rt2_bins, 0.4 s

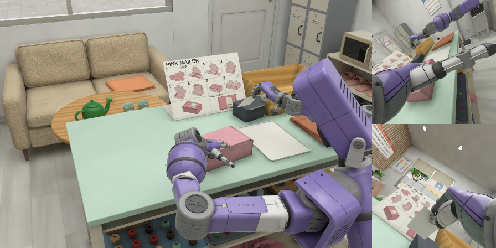R 749 -181 1009, 80 2 -60, 60 1 80, 0, tips 15 40 123, 21 52 124, 4 51 125, -12 49 121. L 508 211 919, 7 -17 -98, -39 90 -18, 96, tips 122 -1 31, 26 -141 100, 4 -150 105, -17 -143 100. Base. Camera -353 847 1679, 75 -45 -48, -52 -85 -1

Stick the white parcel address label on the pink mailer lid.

0 98 196 125 127 117 128 255 128 128 128 128 128 128 128 128 128 128 128 128 184 136 124 127 127 120 0 128 128 128 128 128 128 128 128 128 128 128 128 128 128 128
